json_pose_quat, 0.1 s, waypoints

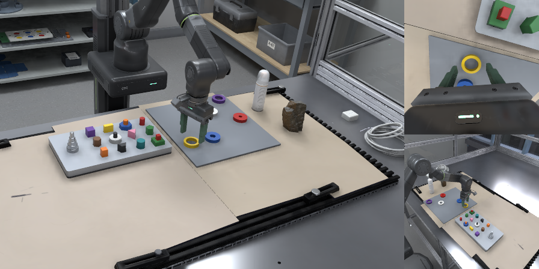R 695 -50 881, 0 0 -100, -94 -34 1, 68. Base. Camera 1816 -757 1732, -70 47 -54, 49 86 10
{"arm": {"position": [0.695, -0.050, 0.881], "rotation": [0.003, 0.820, -0.573, -0.001], "gripper": 0.068}, "base": [0.000, 0.000, 0.000]}

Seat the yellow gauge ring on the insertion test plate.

{"arm": {"position": [0.695, -0.049, 0.879], "rotation": [0.001, 0.820, -0.573, 0.000]}, "base": [0.000, 0.000, -0.001]}
